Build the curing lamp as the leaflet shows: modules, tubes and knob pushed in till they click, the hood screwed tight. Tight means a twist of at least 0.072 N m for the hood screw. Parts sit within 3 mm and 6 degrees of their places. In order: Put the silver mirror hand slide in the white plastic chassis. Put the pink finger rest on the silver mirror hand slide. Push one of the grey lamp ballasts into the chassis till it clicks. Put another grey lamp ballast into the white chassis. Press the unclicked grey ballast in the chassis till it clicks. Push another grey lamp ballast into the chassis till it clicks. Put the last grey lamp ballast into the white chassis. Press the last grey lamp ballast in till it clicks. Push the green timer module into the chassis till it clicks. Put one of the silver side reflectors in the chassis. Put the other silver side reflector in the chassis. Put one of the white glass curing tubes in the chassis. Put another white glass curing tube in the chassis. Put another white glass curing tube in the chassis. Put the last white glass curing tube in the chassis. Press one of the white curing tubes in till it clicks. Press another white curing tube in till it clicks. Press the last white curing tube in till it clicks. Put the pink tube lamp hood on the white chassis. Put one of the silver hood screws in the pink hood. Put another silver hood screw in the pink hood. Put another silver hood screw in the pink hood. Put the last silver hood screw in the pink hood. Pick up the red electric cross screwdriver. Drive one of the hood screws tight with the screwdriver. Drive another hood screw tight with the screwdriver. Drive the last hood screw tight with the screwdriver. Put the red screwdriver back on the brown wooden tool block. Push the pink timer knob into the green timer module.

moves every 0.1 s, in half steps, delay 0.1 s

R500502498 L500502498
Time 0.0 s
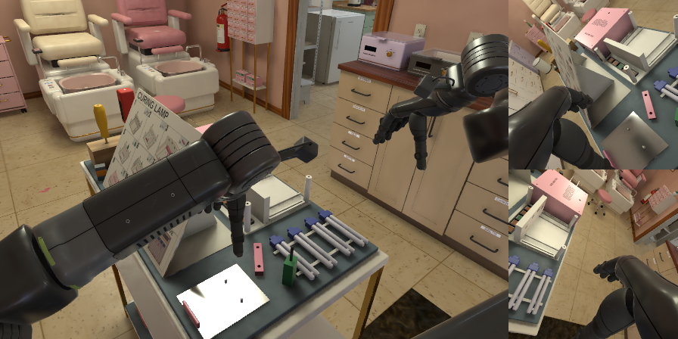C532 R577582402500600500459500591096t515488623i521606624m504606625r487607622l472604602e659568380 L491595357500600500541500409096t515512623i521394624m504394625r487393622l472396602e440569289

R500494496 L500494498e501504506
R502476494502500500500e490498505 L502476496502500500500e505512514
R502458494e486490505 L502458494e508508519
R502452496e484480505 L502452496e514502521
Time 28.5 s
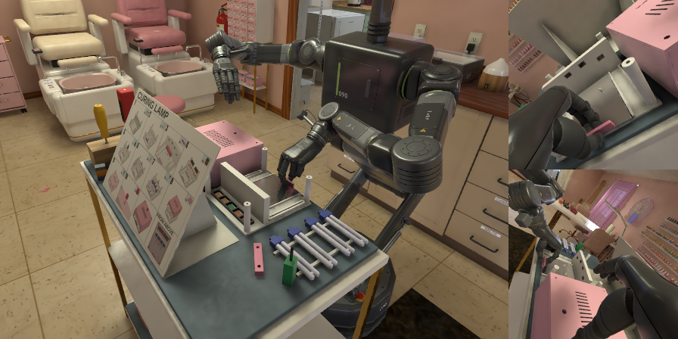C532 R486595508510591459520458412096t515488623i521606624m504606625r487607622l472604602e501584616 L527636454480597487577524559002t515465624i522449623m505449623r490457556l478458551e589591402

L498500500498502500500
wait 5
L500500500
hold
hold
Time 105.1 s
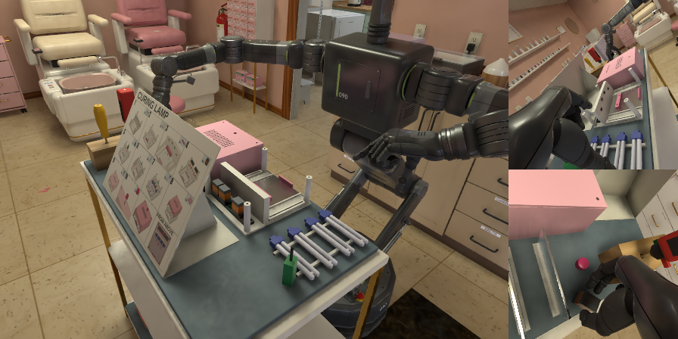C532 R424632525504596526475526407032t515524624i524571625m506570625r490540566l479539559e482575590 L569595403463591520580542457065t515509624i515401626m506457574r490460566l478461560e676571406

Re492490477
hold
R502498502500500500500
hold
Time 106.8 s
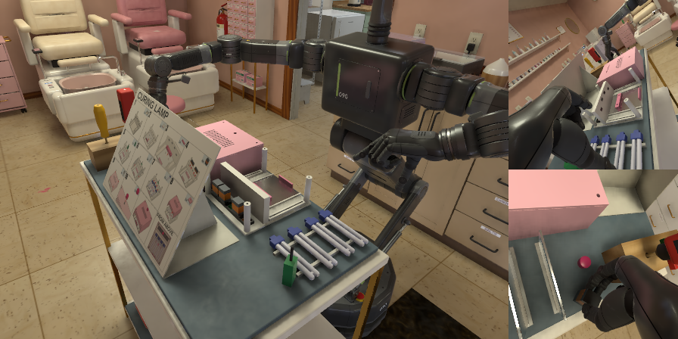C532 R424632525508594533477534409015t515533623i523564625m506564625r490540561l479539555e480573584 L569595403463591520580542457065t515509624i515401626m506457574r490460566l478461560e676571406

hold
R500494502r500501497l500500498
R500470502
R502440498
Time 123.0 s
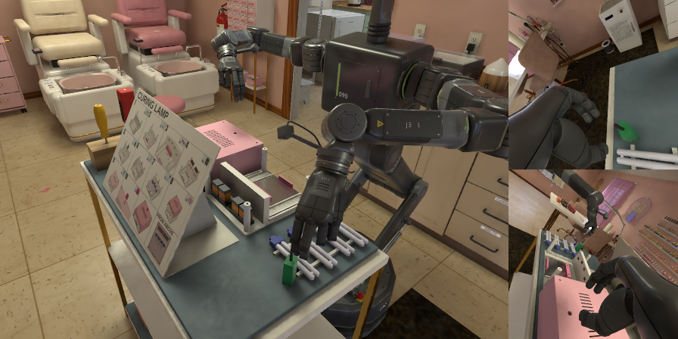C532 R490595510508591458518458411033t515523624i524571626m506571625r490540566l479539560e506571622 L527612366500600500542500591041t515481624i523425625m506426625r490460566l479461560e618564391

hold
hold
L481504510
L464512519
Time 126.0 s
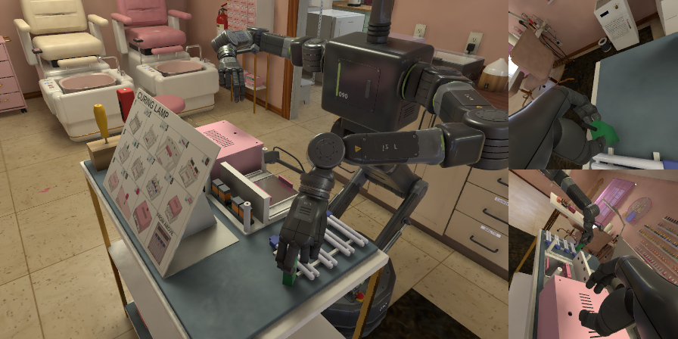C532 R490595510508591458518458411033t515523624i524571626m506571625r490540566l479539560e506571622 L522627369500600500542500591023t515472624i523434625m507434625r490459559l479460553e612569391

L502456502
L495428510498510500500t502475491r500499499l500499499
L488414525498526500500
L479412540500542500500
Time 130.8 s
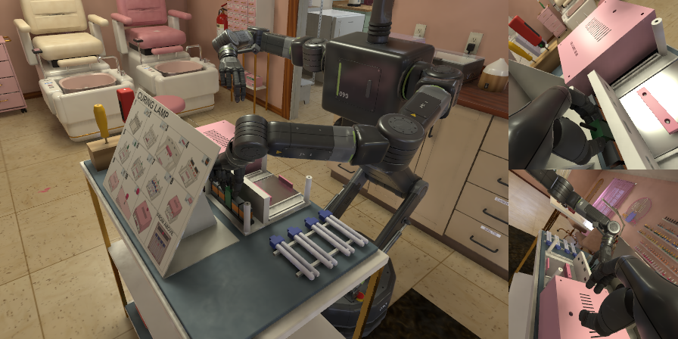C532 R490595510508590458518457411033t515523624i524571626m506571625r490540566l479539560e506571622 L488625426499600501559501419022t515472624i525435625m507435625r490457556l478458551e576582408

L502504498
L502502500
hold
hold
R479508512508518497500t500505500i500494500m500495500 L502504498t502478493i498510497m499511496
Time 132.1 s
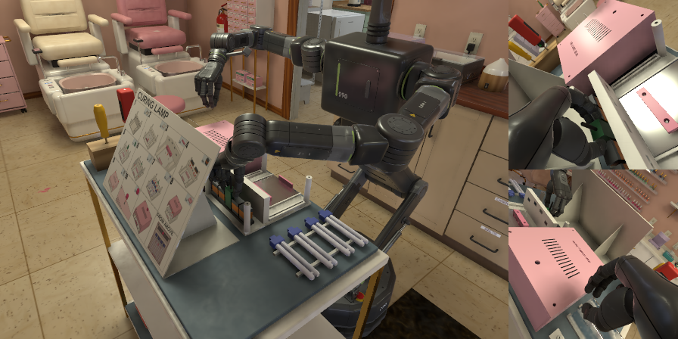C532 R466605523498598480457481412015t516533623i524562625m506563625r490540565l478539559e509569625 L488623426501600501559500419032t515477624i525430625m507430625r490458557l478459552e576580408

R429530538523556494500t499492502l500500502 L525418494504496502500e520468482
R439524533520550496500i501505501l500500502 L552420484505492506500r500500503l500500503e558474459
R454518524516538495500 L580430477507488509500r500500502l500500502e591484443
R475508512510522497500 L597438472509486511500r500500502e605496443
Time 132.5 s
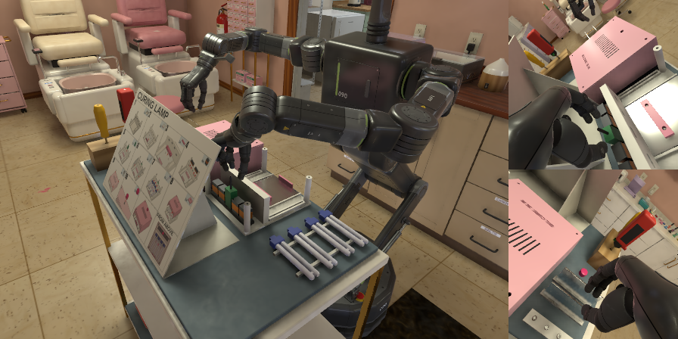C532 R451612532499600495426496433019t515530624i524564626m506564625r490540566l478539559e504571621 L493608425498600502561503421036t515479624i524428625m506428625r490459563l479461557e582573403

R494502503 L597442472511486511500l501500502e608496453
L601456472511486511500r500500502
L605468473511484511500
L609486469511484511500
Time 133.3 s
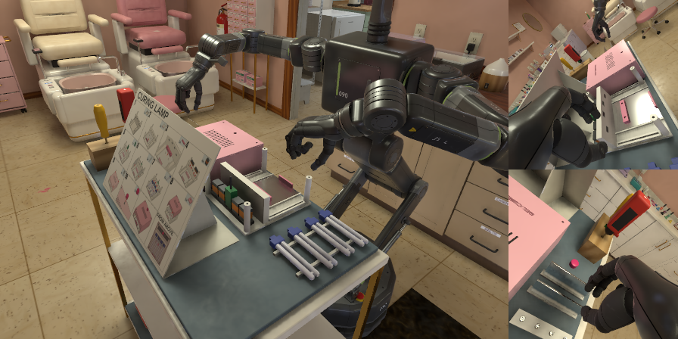C532 R447613533500600500420500441020t515529624i524564625m506564625r490540566l479539559e502572619 L534594413479597514574525438036t515479624i524428625m506428625r490459566l479461560e634577390

L609500469511484513500e637488540
L607500471511484511500
L601500472511486511500
L580500477509488509500
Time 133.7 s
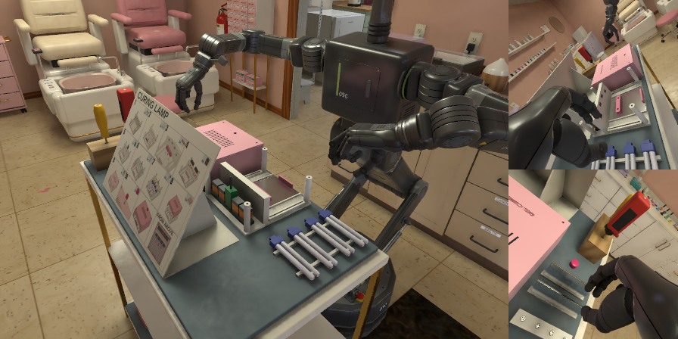C532 R448613533500600500420500440020t515529624i524564625m506564625r490540566l479539559e502572619 L557594406469593518578536450036t515479624i524428625m506428625r490459566l479461560e663574398

L558500481505490506500
L531500491504496502500
hold
hold
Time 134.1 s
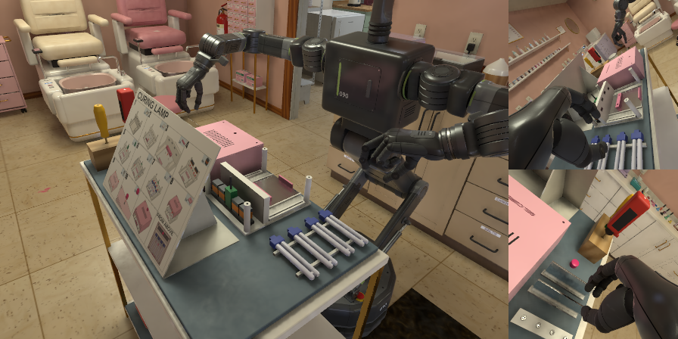C532 R448613533500600500420500440020t515529624i524564625m506564625r490540566l479539559e502572619 L569594403462591520580542457036t515479624i524428625m506428625r490459566l479461560e677570406

hold
hold
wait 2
R498500500 L498500500
hold
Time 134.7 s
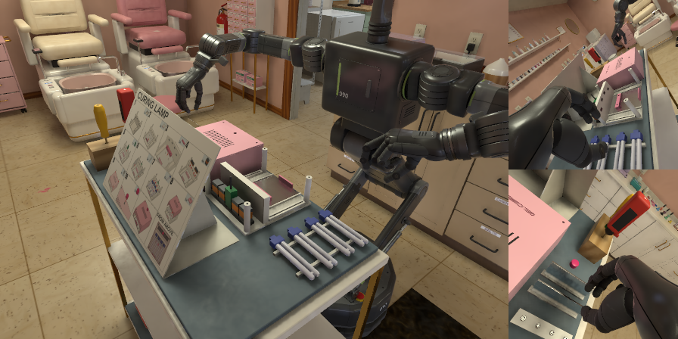C532 R448613533500600500420500440020t515529624i524564625m506564625r490540566l479539559e501572619 L569595403463591520580542457036t515479624i524428625m506428625r490459566l479461560e676570406

hold
L500500500
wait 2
R509514487500500502500
R518530475
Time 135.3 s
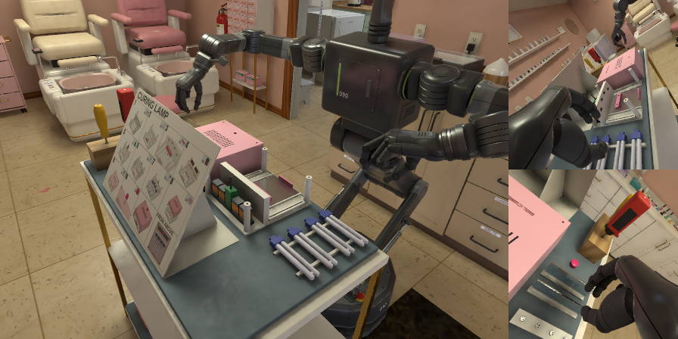C532 R447613533500600500420500441020t515529624i524564625m506564625r490540566l479539559e501572619 L569595403463591520580542457036t515479624i524428625m506428625r490459566l479461560e676570406

R521542470
R516544475498500502500
R511542485
R504536496
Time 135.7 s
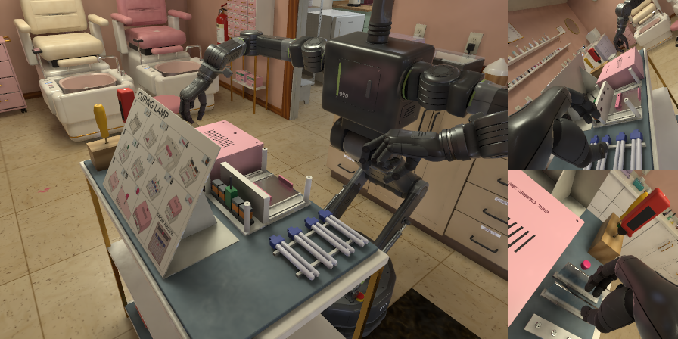C532 R451622528499600499420498440020t515529624i524564625m506564625r490540566l479539559e500574617 L569595403463591520580542457036t515479624i524428625m506428625r490459566l479461560e676570406

R500520500
hold
hold
Rt500503500i500497500m500497500
Rt500505500i500495500m500495500
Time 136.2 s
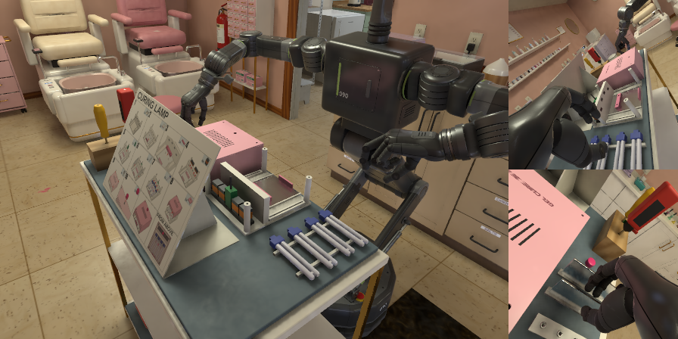C532 R451626528499600499420498440020t515529624i524564625m506564625r490540566l479539559e500574617 L569595403463591520580542457036t515479624i524428625m506428625r490459566l479461560e676570406

Rt500505500i500495500m500495500
Rt500504500i500495500m500494500
Rt500504500i500495500m500495500
Rt500504500i500494500m500494500
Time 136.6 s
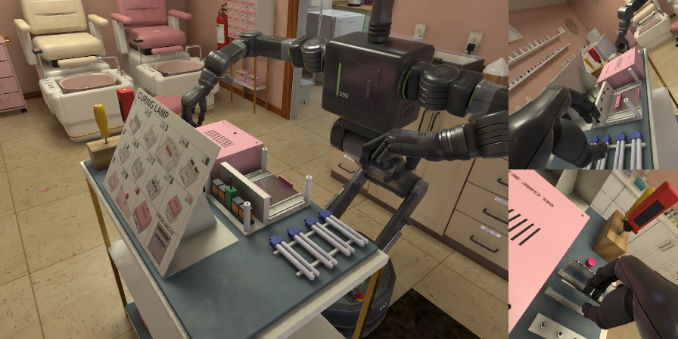C532 R451626528499600499420498440008t515535624i524558626m506557626r490540566l479539559e500574617 L569595403463591520580542457036t515479624i524428625m506428625r490459566l479461560e676570406

Rt500504500i500494500m500494500
Rt500504500i500495500
Rt500504499i499498499m500498499
Rt501511496i498496498m500496497r500500498l500500498
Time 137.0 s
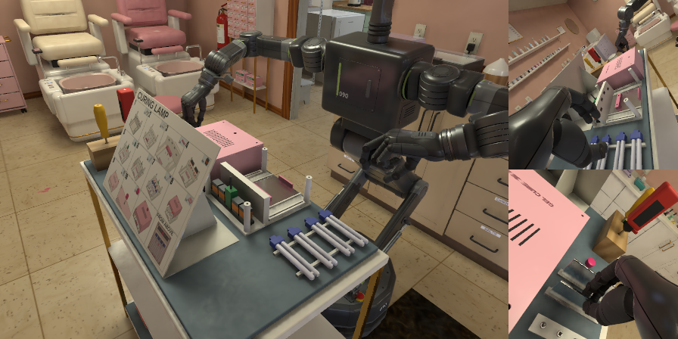C532 R451626528498600499420498440000t515537625i524553626m506552626r490540566l479539559e500574617 L569595403463591520580542457036t515479624i524428625m506428625r490459566l479461560e676570406

Rt502517493i498494496m499493495r500500497l501500497
Ri498493496m499492495r500500497
Rt502516494i498491497m499491496r500500497l501501497
Rr500500497
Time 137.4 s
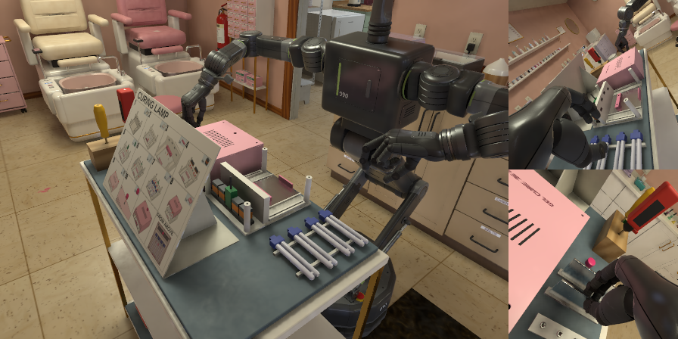C532 R451626528499600499420498440000t515539624i523553625m506552625r490540563l479539557e500574617 L569595403463591520580542457036t515479624i524428625m506428625r490459566l479461560e676570406

Rr500500497l500500498
Rm500491495r500500497l500500498
hold
Rt502517494r500501498l500501498
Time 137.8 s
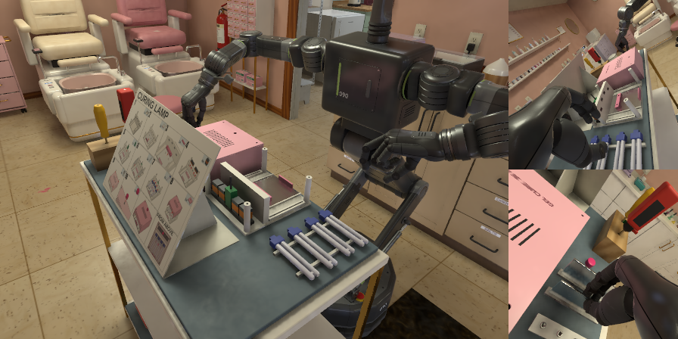C532 R451626528499600499420498440000t515539624i524552626m507552625r490540559l479540554e500574617 L569595403463591520580542457036t515479624i524428625m506428625r490459566l479461560e676570406

R500494500
R500470500
R500440500i498493497r499501499l500501499
R500412500
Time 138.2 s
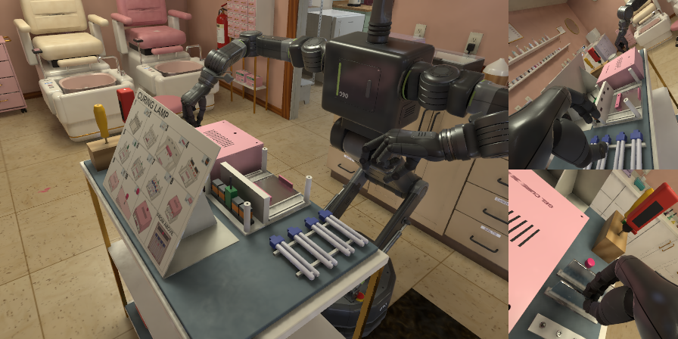C532 R451622528499600499420498441000t515539624i524552626m507552625r490541558l479541552e500574617 L569595403463591520580542457036t515479624i524428625m506428625r490459566l479461560e676570406

R502396498
R504390494r500501499
R509390489502496498500e476486478
R524402472502486498500
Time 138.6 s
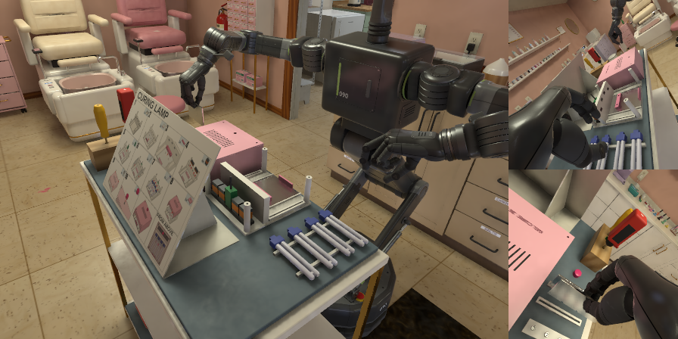C532 R452604527498600499420498441000t515539624i523552626m507552625r490542557l478542551e498572615 L569595403463591520580542457036t515479624i524428625m506428625r490459566l479461560e676570406

R542418453500476500500
R560448435500468500500
R571474426500464500500
R575490418500462500500
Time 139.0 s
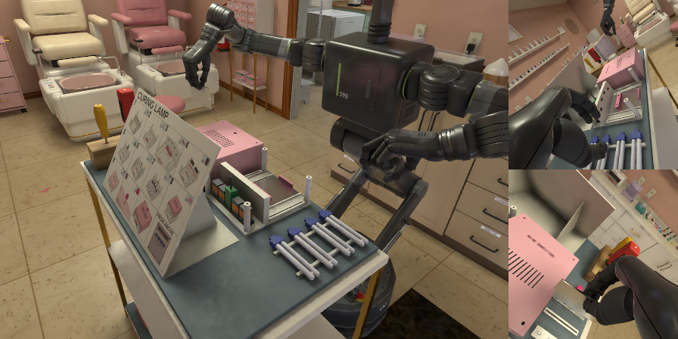C532 R460587519499600499429498429000t515539624i523552626m507552625r490542556l478542551e492570608 L569595403463591520580542457036t515479624i524428625m506428625r490459566l479461560e676570406

R575498418500462498500
R575500420500460498500
R575500420500460500500e469494435
R577498418500460500500
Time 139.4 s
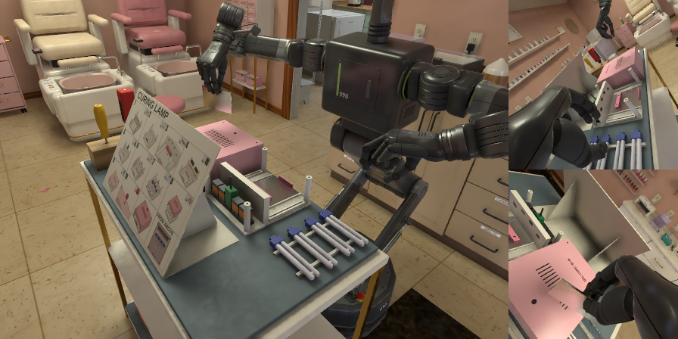C532 R475586502499600499451499413000t515539624i523552626m507552625r490542556l478542551e485570595 L569595403463591520580542457036t515479624i524428625m506428625r490459566l479461560e676570406

R575498418500462500500
R573500418500462498500
R571500418500462498500
R567498415500460500500
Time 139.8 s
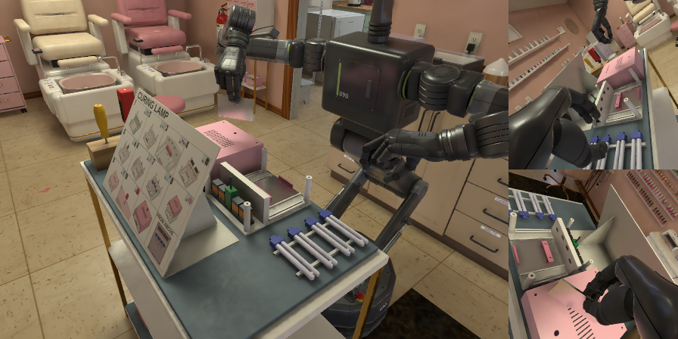C532 R491586485499600500478500403000t515539624i523552626m507552625r490542556l478542551e479569578 L569595403463591520580542457036t515479624i524428625m506428625r490459566l479461560e676570406

R566500413498460500500
R564506411498462500500e498498400
R560516411500462500500
R552528412500464500500
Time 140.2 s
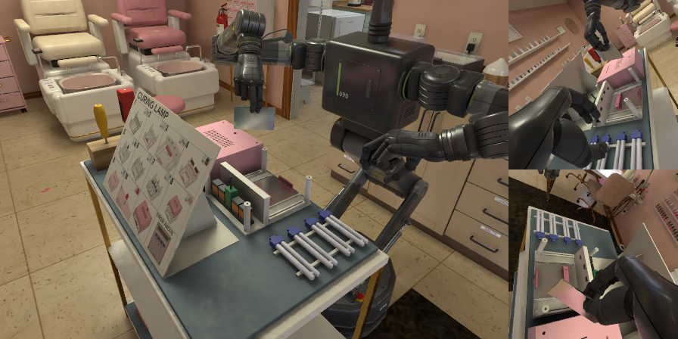C532 R505587466500600500506500400000t515539624i523552626m507552625r490542556l478542551e476569557 L569595402463591520580542457036t515479624i524428625m506428625r490459566l479461560e676570406

R545542414498464498500
R539552415498466500500
R535558417498468500500
R535560419498468500500
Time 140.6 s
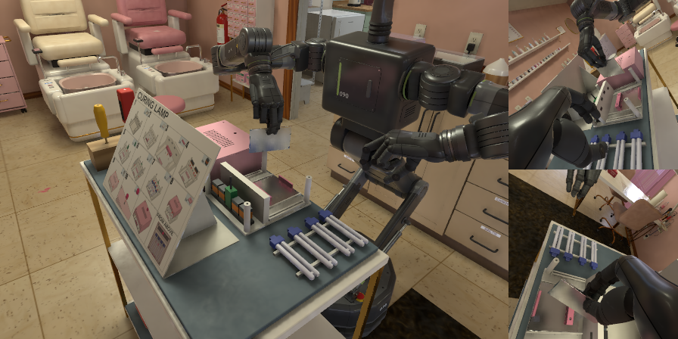C532 R515595447500600501531501405000t515539624i523552626m507552625r490542556l478542551e479574538 L569595402463591520580542457036t515479624i524428625m506428625r490459566l479461560e676570406

R533558420498470500500
R532556424498472500500e539524423
R530554430498474500500e540522429
R520548454498482500500e530520452
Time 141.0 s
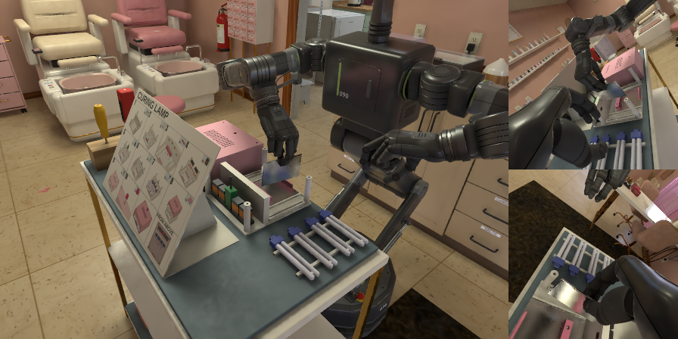C532 R523609428500600501554500416000t515539624i523552626m507552625r490542556l478542551e489581518 L569595402463591520580542457036t515479624i524428625m506428625r490459566l479461560e676570406

R510538479498490500500
R500522496
hold
Rt501517493i499493497m498491495r500501499
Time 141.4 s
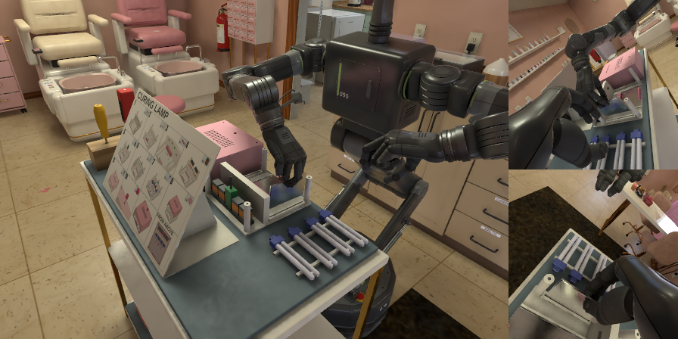C532 R525616423500600500559500419000t515539624i523552626m507552625r490542556l478542551e491584515 L569595402463591520580542457036t515479624i524428625m506428625r490459566l479461560e676570406

hold
hold
hold
hold
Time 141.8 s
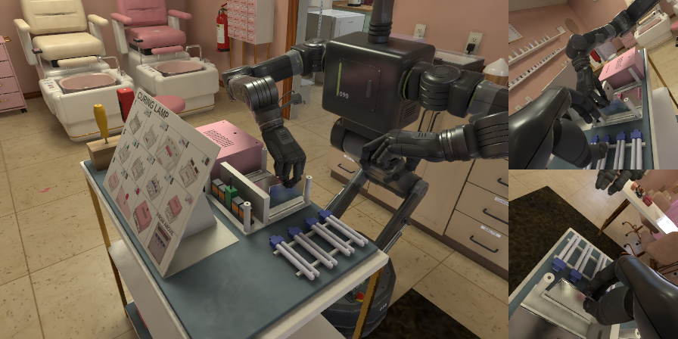C532 R525616423500600500559500419000t515539624i524553626m507552625r490543556l478542551e491584515 L569595402463591520580542457036t515479624i524428625m506428625r490459566l479461560e676570406

R501496506
hold
R500496504
hold
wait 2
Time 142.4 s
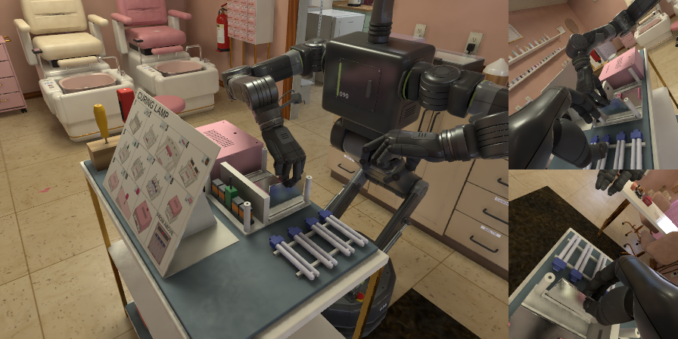C532 R524616423500600500559500419000t515539624i524553626m507552625r490543556l478542551e490584515 L569595402463591520580542457036t515479624i524428625m506428625r490459566l479461560e676570406

R503510506490496505500
R507520511479492510500
R505520510483492509500
R501510506492496503500
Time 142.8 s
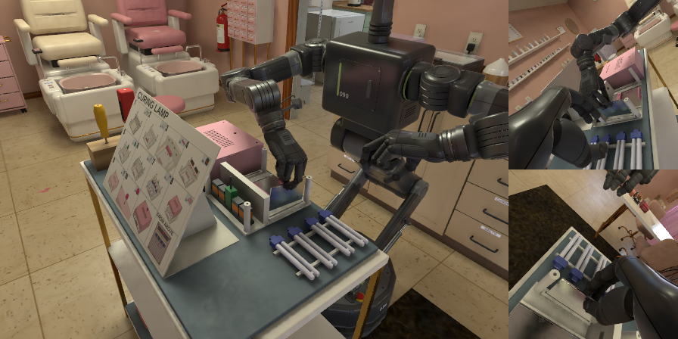C532 R525619424496600491562496422000t515539624i524553626m507552625r490543556l478542551e489586518 L569595402463591520580542457036t515479624i524428625m506428625r490459566l479461560e676570406

R502506502
R500506502
R500502500
R502500500i498494498
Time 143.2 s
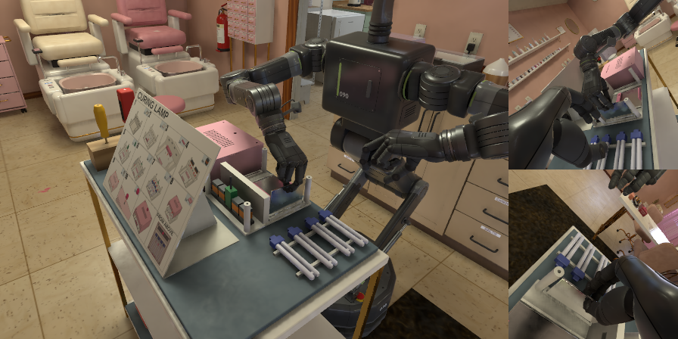C532 R525621424495599490563495422000t515539624i524553625m507552625r490543556l478542551e489588519 L569595402463591520580542457036t515479624i524428625m506428625r490459566l479461560e676570406

hold
R504498500
R504498498
R504498498
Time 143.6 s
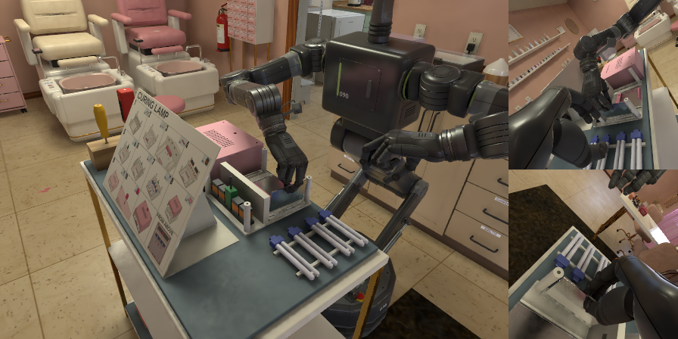C532 R526621424496599490563495422000t515540624i524553626m507552625r490543556l478542551e489588519 L569595402463591520580542457036t515479624i524428625m506428625r490459566l479461560e676570406

hold
hold
R500498504
R499500506
R499504508500500498500
